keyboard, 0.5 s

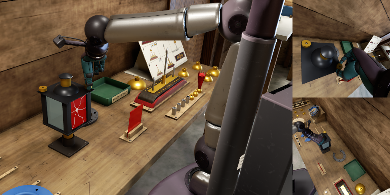R -152 430 890, 0 100 0, -29 0 96, 10, tips 15 28 124, 16 62 125, 6 43 69, -10 40 62, -21 40 56. Camera 665, 4 46 89, 100 -8 0

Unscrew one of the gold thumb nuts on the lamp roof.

> d1 w1 q37 x10 thumb -1 0 0 middle 0 0 -4 ring 0 1 -4 little -1 1 -3
